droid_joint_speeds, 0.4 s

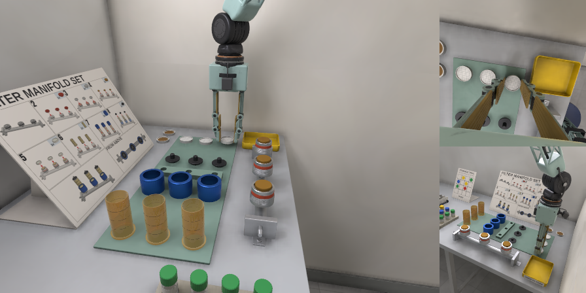R joints 41 52 92 0 36 49, 673 -558 46, 0 0 -100, -100 -1 0, 47. Torso joints 147. Camera 582 267 389, 13 -90 -43, -99 -15 2

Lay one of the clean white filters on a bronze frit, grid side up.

[-0.02, -0.31, 0.40, 0.00, -0.09, 0.02, 0.74, 0.000]
